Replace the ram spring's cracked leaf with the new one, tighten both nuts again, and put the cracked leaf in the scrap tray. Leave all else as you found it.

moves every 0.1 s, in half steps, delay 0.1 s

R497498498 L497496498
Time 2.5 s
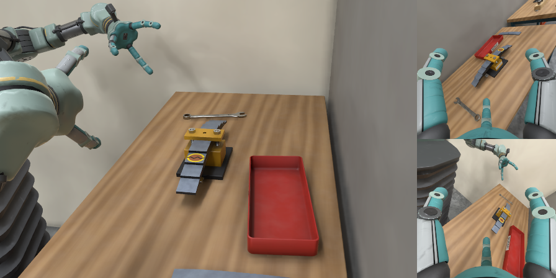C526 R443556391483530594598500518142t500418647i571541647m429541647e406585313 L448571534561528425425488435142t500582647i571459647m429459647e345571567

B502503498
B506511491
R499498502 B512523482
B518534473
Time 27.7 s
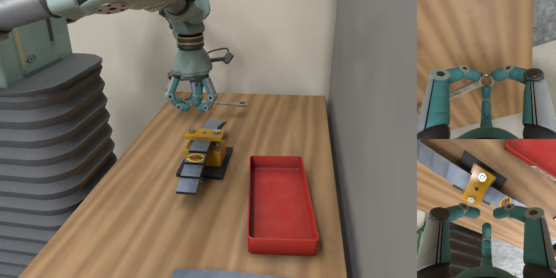C526 R489594473500600500480500402027t500479633i518511632m482511632e460514411 L477622559491600500400491496023t500520630i516490631m483490631e444536612

R513496499 L527450477504462498500
R512496496 L529458474505458496500
R514496497 L529460474505456496500
R511496498 L529462474505454496500
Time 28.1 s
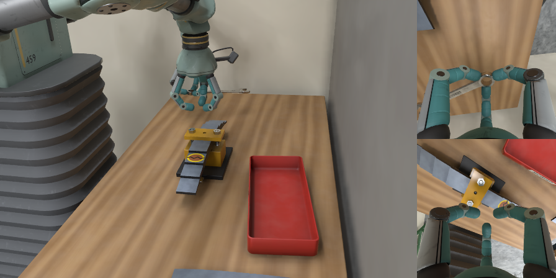C526 R492594473500600500480500402027t500479633i518511632m482511632e461515412 L482613556492600500404493473023t500520630i516490631m483490631e447534611

R511496498 L529462474502454497500
R511496498 L529462474502454497500t500490494i484510486
R511496498 L529460474503456495500
R507496497 L530460472505456496500e533482471
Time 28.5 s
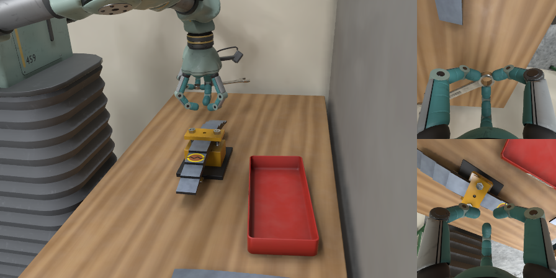C526 R495594473500600500480500402027t500479633i518511632m482511632e461515413 L487607551493600500415495447023t500520630i516490631m483490631e451532607

R504496498 L530462472505456496500e529478474
L530466472502454497500
L527474473502454497500
L528478475502454497500
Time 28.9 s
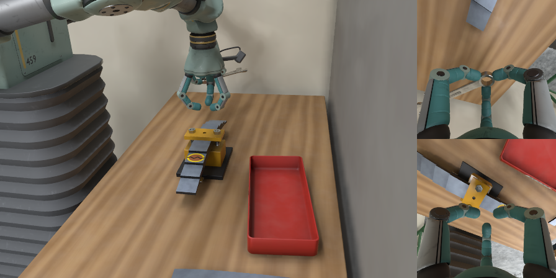C526 R496594473500600500480500402027t500479633i518511632m482511632e461515414 L493602547495600501433497426023t500520630i516490630m483490631e456528603

L529486474503456495500
L529492474503454495500
L527496473502454497500
L527496473502454497500
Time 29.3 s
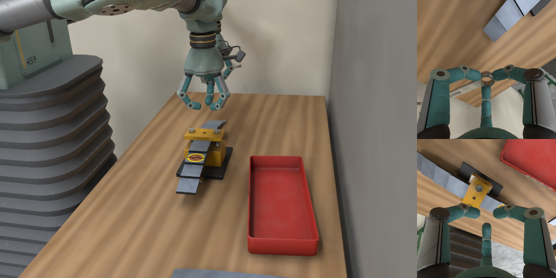C526 R496593473501600500480500402027t500479633i518511632m482511632e461515414 L499600542497600501457499410023t500520630i516490630m483490631e460528599

L527496473502456497500
L529496474502456497500
L529496474502456497500t500490495i483510486m517509486
L529496474502454497500
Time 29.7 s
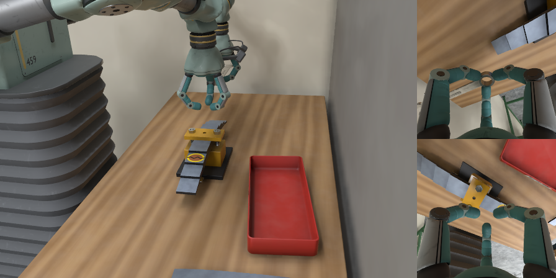C526 R496593473501600500480500402027t500479633i518511632m482511632e461515414 L505600538498600501483500401023t500520630i516490630m483490631e465528594

L529496474502454497500
L529496474502454497500
L529496474502456497500
L527496473502456497500
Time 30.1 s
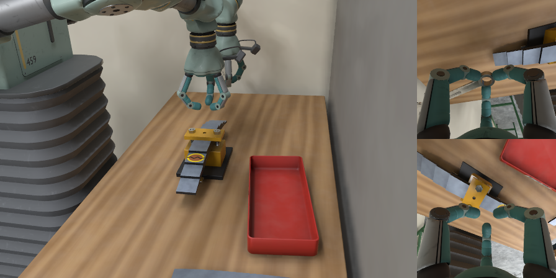C526 R496593473501600500480500402027t500479633i518511632m482511632e461515414 L510600533499600501512501401023t500520630i516490630m483490630e469529589

L529496474502456497500
L529496474502454497500
L529496474501454496500
L527496473501454496500
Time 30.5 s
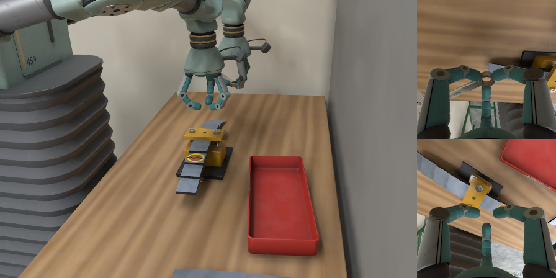C526 R496593473501600500480500402027t500479633i518511632m482511632e461515414 L516600529500600502539502408023t500520630i516490630m483490630e473530584

L527496473501456496500
L527496473501456496500
L529496474501456496500
L529496474501454498500
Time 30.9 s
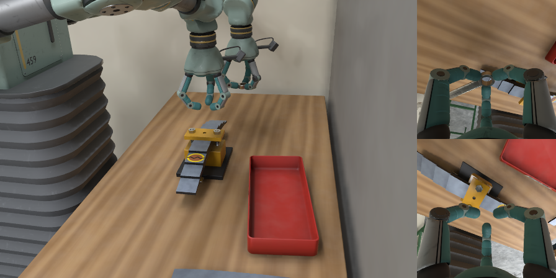C526 R496593473501600500480500402027t500479633i518511632m482511632e461515414 L522600524502600502563500422023t500520630i516490630m483490630e476532578

L529496474501454498500
L527496473499454497500
L527496473501456496500
L528496475501456496500
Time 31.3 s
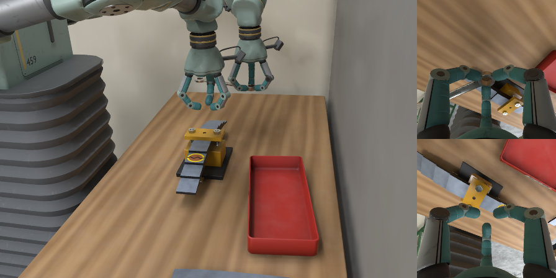C526 R496593473501600500480500402027t500479633i518511632m482511632e461515414 L528600520503600502582499443023t500520630i516490630m483490630e479533572

L527496473499456497500
L529496474498454496500t500491496m517510485
L527496473498454496500
L528496475499454497500
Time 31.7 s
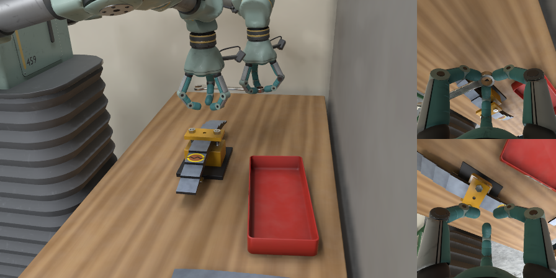C526 R496593473501600500480500402027t500479633i518511632m482511632e461515414 L533600516505600503595497468023t500520631i516490630m483490630e482534566

L526496474499456497500
L527496473499456497500
L527498473498456496500
L529502474498454496500
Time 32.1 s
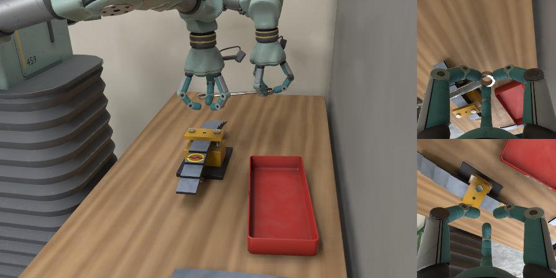C526 R496593473501600500480500402027t500479633i518511632m482511632e461515414 L539600511506600503600495495023t500520631i516490630m483490630e484535559

L528506475498456496500
L525508476498458496500
L523510476498462496500
L518510480497468498500
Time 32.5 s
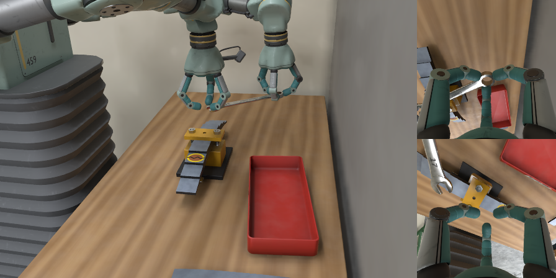C526 R496593473501600500480500402027t500479633i518511632m482511632e461515414 L545602507507600504597492522023t500520631i516490630m483490630e486538551

L515508484498472499500
L512504486498478499500
L508502488498482499500
L503500492498488499500
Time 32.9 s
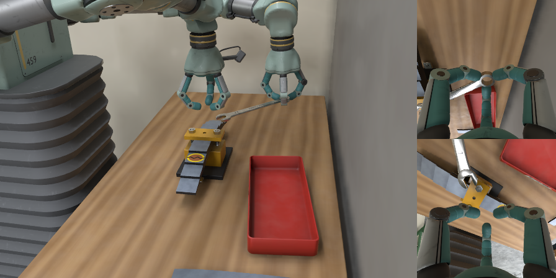C526 R496593473501600500480500402027t500479633i518511632m482511632e461515414 L548604504508600504592492538023t500520631i516490630m483490630e487540545

L501500496500492500500
L499498497500496500500
Li483509485m518509484
hold
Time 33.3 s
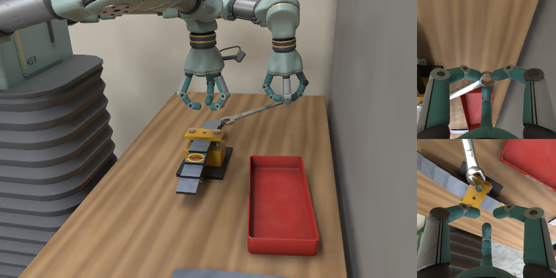C526 R496593473501600500480500402027t500479633i518511632m482511632e461515414 L549604503508600504590491543023t500520631i516490630m483490630e487540542

hold
hold
hold
L494496498
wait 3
L493504500
L493512500500502500500
L493522500
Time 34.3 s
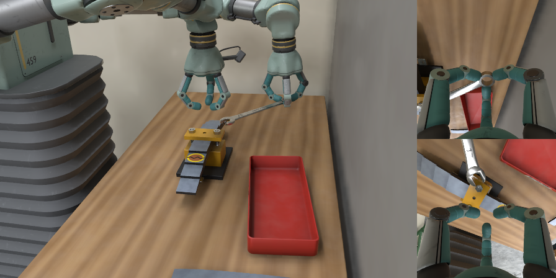C526 R496593473501600500480500402027t500479633i518511632m482511632e461515414 L549604503508600504590491543023t500520631i516490630m483490630e487540543

L494526498
L496522499
L497516498
hold
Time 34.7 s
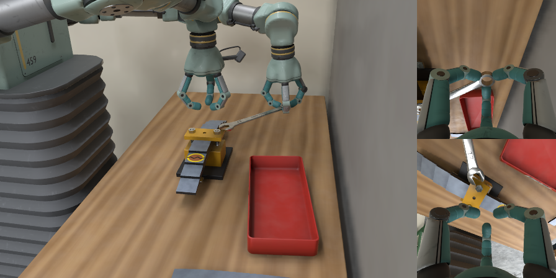C526 R496593473501600500480500402027t500479633i518511632m482511632e461515414 L549609504508600504590491542023t500520631i516490630m483490630e487543543

hold
hold
L493496500
L491496503
L490496508500498500500
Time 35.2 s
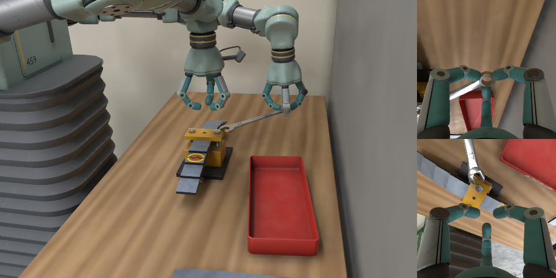C526 R496593473501600500480500402027t500479633i518511632m482511632e461515414 L549611503508600504590491542023t500520631i516490630m483490630e487544542

L488496511t500491497m518508484
L487496508500498500500
L488496504
hold
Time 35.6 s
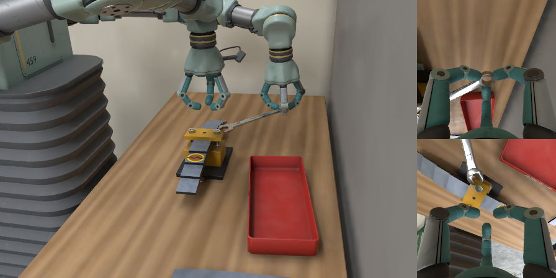C526 R496593473501600500480500402027t500479633i518511632m482511632e461515414 L548611505508600504590491543023t500520632i516490630m484490630e486544545

L494498498
L495498497
L493498496
L492496495
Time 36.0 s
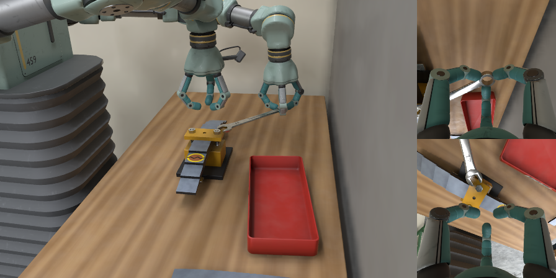C526 R496593473501600500480500402027t500479633i518511632m482511632e461515414 L547611505508600504590491543023t500521632i516491630m484490630e486544546

L490496493
L491496496500498500500
L490496501500496500500
L490496505500492500500
